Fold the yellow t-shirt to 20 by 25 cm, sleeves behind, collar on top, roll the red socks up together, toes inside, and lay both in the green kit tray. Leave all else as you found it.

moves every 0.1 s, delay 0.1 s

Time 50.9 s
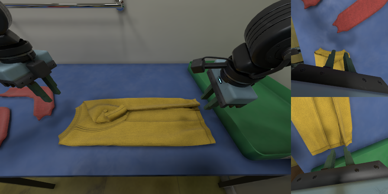C545 R548566308500597526499474597026e620519268 L423561312499600499516501599026e370532262 E500545

B496520500
B495526500
B495530500
B494533500
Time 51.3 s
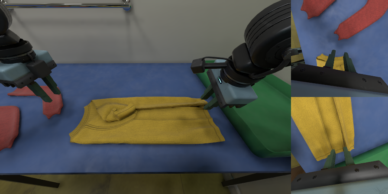C545 R548566308500597526499474597026e622519268 L423561312499600499516501599026e372532263 E500545

B494534500
B494535500
B494535500
L500500500 B494534500
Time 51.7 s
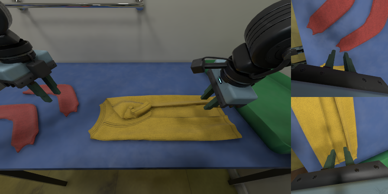C545 R548566308500597526499474597026e622519268 L423561312500600500516501599026e372532263 E500545

B494532500
B495528500
B496523500
B497518500
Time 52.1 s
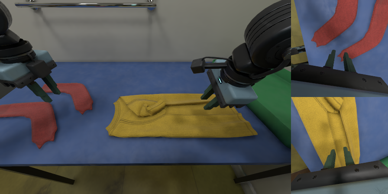C545 R548566308500597526499474597026e622519268 L423561312500600500516501599026e372532263 E500545

B498513500
B499507500
hold
hold
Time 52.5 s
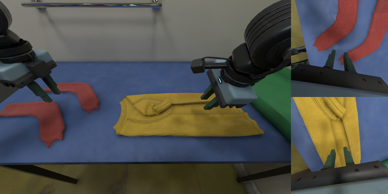C545 R548566308500597526499474597026e621519268 L423561312500600500516501599026e371532262 E500545

hold
hold
R499500501 L500500500
R496500503500503500500 L504500499500497500500
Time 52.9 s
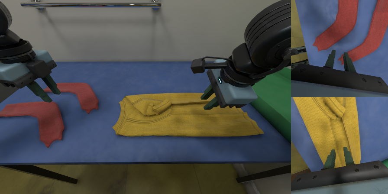C545 R548566308500597526499474597026e620519268 L423561312500600499516501599026e370532262 E500545

R491500506499506501500 L508500497500493500500e501495501
R488500509498508501500 L510500496500490500500e501490501
R487500510498509501500 L512500496500489500500e503492502
R486500510499510501500 L513500496500489500500e504496503
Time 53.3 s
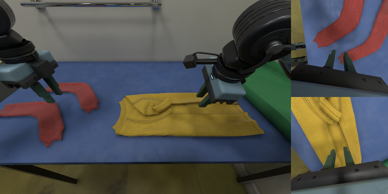C545 R544566311501597524508476597026e617518271 L426561311500600500505501600026e371529263 E500545

R485501511499511502500 L514502495500488500500e504499505
R483500511499512502500 L515501495500487500500e505498505
R482500511498512502500 L515501495500486500500e505496505
R482500511498513501500 L516501494500486500500
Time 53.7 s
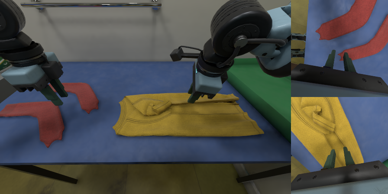C545 R537566316503598522525479594026e609516277 L433561309500600500487500599026e373528265 E500545

R481500511498514502500 L517502494500485500500
R480500511498514502500 L517502494500484500500
R480500511498514502500 L517502494500484500500
R480501511498514502500 L517503494500484500500
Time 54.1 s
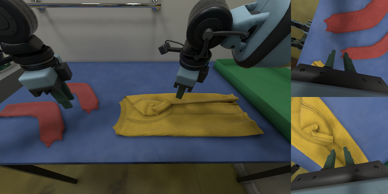C545 R529566321504598517544483588026e600515282 L440562306500600500464500593026e376527268 E500545

R479501510498515502500 L518503494500483500500
R478500510498516502500 L518503493500482500500
R478500509498516502503 L518503493500482500503
R478500508498515502500 L518504493500482499500e509493506
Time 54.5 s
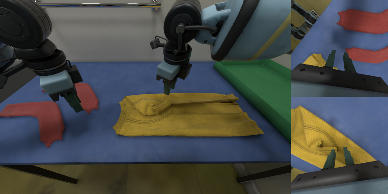C545 R520567325505599513564487576026e589515287 L447564303499600500442500581027e379526271 E500545

R478501508498515502500 L519504494500482499500
R478501508498516503500 L518504494500482500500
R479501507498516503500 L518504494500482500500
R479500506498516502500 L517504494501482500500
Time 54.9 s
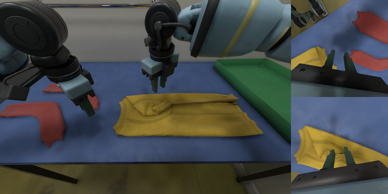C545 R511567329504600508580492559029e579516290 L455566301500600499422500563029e383524275 E500545

R479500505498516502500 L517505493501483500500
R479501504498515502500 L517505494500483500500
R480501504497515502500 L517505494500483500500
R480501503497515502500 L516505494500483500500
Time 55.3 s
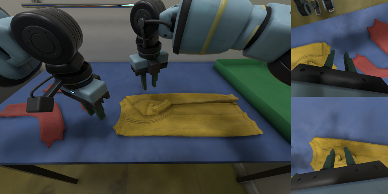C545 R502568331503600504592496539029e569516292 L463568298500600500408500540029e388523278 E500545

R481501502498514502500 L515505494500483500500e512495506
R481502502499512502500e483499500 L515505495500485500500e510494504
R483503502499511501500 L515505495500488499500
R483504501500509501500 L514506495500491499500
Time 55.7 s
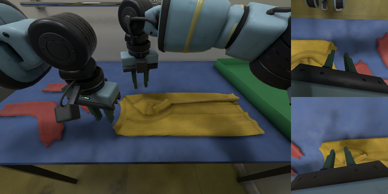C545 R494567332501600500598499520029e560517292 L469569296500600500402500518029e393520280 E500545

R484509500500506501500 L513509495500493500500
R485511501500505500500 L512509496500494500500
R487513501500505500500 L511509496500495500500
R487513500500505500500 L510508496500495500500
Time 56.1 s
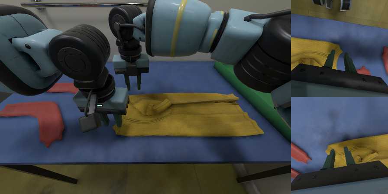C545 R487571332500600499599500510029e553518292 L475573294500600500400500507029e398520283 E500545

R488512500500504500500 L510508496500495500500
R489511499500504500500 L509508497500496500500
R491510499501503500500 L507507498500496500500
R495506499
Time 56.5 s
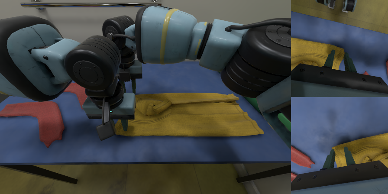C545 R482576332500600499600500504029e548521292 L479576292500600500400500500029e402521286 E500545

L501501499
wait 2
R500500500
R500504500 L501503500
R500508500 L501507500
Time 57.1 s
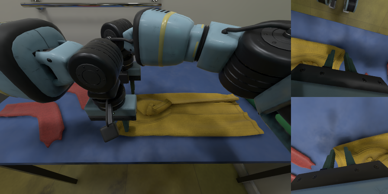C545 R481577331500600500600500503029e548522292 L480577292500600500400500499029e403521286 E500545

R500510499 L501508500
R501510499 L501508501
R501510499500501500500 L502508501
R500510500 L502508500
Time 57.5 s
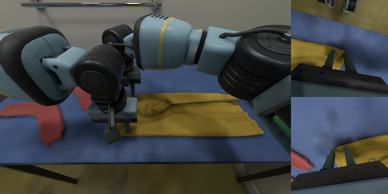C545 R481581331500600500600500503029e548523293 L480580292500600500400500499029e403523287 E500545

R500508500 L501506500
R500505500 L500504500
hold
hold
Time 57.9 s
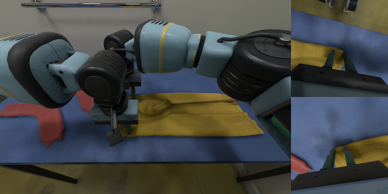C545 R481584331500600501600500502029e548525293 L481582292500600500400500499029e404524287 E500545

R500503500 L500503500
hold
hold
L500502500
hold
R500502500 L500503500
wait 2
R500503500499500500496 L500503500500500500496
R501503500 L501503500
R502503500500499501495 L502502500500500500492
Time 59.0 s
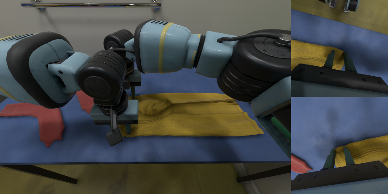C545 R482584331500600500600500502025e548525293 L481582292500600500400500499028e403524287 E500545

R503503500 L502503500
R503503500500500500496 L502503500500500501496
R503503500 L503503500
R503503500499500500495 L502503501499500501495
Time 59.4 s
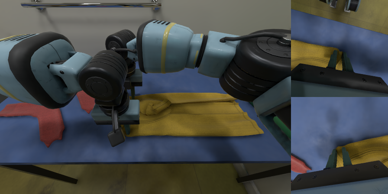C545 R483584331500600500600500503017e550525294 L482582292501600501400501499016e404524288 E500545

R503503500 L503503500
R503503500500500500494 L503503500500500500494
R504503500500500500494 L504503500500501500494
R504503501 L503503501
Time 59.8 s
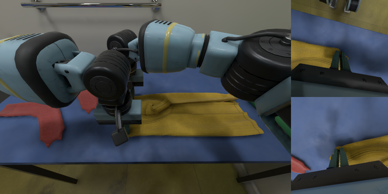C545 R484584331500600500600500503004e551524294 L483582292500600500400500499005e406524288 E500545

R503503501 L502503501500500500500
hold
L500502500500500500490
hold
